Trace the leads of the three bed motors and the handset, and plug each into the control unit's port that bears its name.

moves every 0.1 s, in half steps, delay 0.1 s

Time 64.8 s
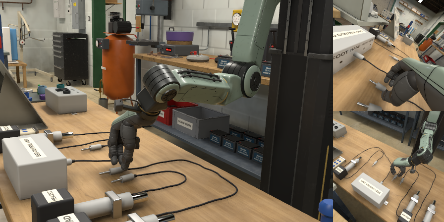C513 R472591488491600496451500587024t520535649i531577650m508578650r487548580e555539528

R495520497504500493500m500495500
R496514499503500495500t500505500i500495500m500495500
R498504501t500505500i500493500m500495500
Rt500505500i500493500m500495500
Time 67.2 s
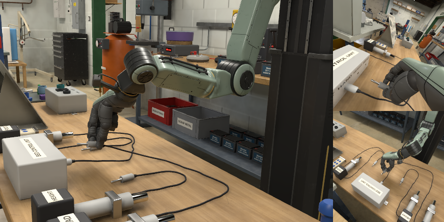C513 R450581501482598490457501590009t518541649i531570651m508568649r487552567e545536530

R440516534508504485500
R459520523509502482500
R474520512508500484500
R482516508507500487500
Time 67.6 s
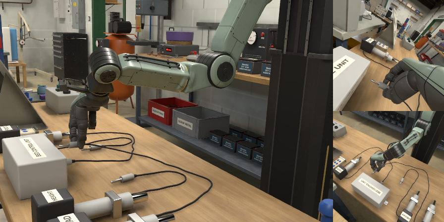C513 R438585508494600497459501591009t518541649i531570651m508568649r487552567e532530526

R491510504
R498502501502500499500
hold
hold
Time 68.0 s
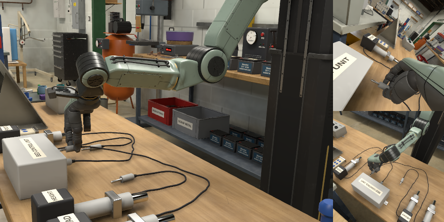C513 R437586509498600500459500591009t518541649i531570651m508568649r487552567e529528525

R493500494497498503500
R486500490497498505500
R482500489
R482500489
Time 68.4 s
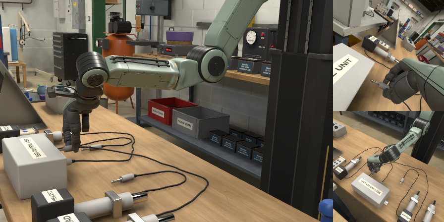C513 R435586508496600498459500591009t518541649i531570651m508568649r487552567e528528524

R482500489
R482498489
R484498490
R484498490500502500500
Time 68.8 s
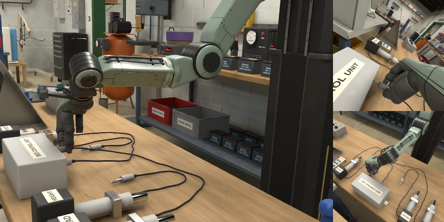C513 R431586506496600498459500591009t518541649i531570651m508568649r487552567e524524522

R486498490
R488498491500502500500
R490498491
hold
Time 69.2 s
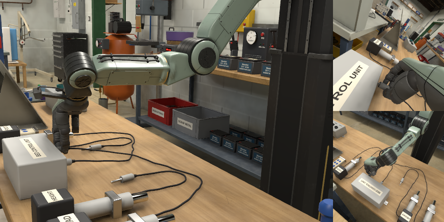C513 R428586504497600499460500592009t518541648i531570651m508569649r487552567e521522520

hold
hold
R489498493500500498500
R483498487500502498500
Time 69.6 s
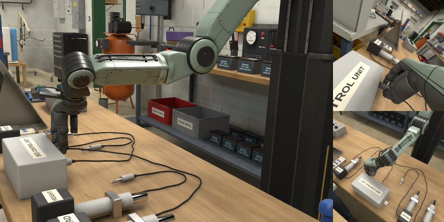C513 R428586504497600499460500592009t518541648i531570651m508569650r487552567e520520519

R477498484
R476498482
R477496484
hold
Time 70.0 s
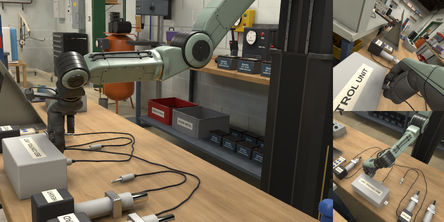C513 R425586502498600499462500592009t517542648i531570651m507569650r487552567e516517517

hold
R497498497
R500500500t505527490
R502500500t504519494i498490496m500493496r500498503
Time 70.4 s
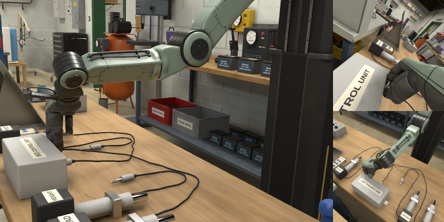C513 R425586502498600499461500592009t517542648i531570651m507569650r487552567e516517517

R500500498500500500500t503503498i500501498m500503499r500497508
R500500498t502492500i500509499m501509500r500499508
Rt502490500i500509499m500510500r500498508
Rt501490501i500507500r500499506
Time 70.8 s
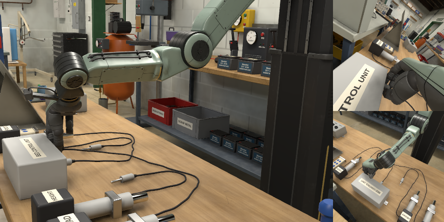C513 R426586502498600499461500592014t518541648i531574650m508573649r487550574e517518517

Rt500496500i500502500m500503500
Rt500499500
Rt500501500
hold
R500498500
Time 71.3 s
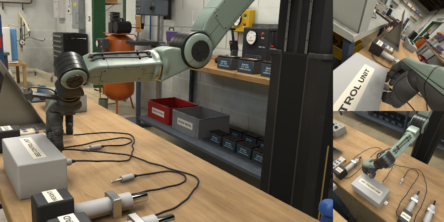C513 R425586502498600499461500592029t519532648i531580650m508580650r487549580e517518518

R503488503497498503500
R511476507496496509500
R519470515493496513500
R524468520492496516500
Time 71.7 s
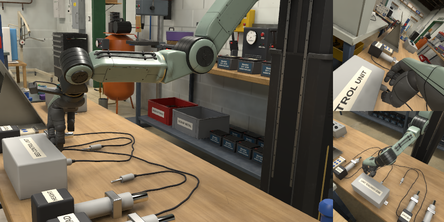C513 R427582503492600495459501591028t519533648i531580650m508580650r487549580e524524521

R527472525491494518500
R532484537489494520500
R539494549489494520500
R546500557488492522500
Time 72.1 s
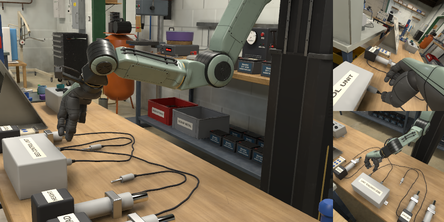C513 R434577511478597487455502589028t519533648i531580650m508580650r487549580e540535532

R550504562487492526500
R551508566485492527500
R551510568485492527500
R553514567485492525500
